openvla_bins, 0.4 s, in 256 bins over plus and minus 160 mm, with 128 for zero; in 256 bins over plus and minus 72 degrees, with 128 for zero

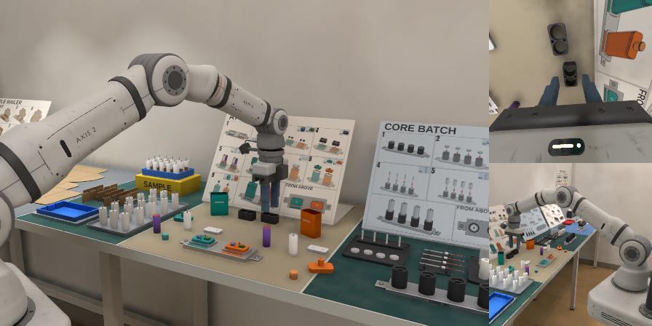R 68 112 1168, 0 98 21, 55 -17 82, 39. Base. Camera 1208, 0 -98 -21

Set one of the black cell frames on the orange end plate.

128 146 132 128 128 128 91 128 128 128
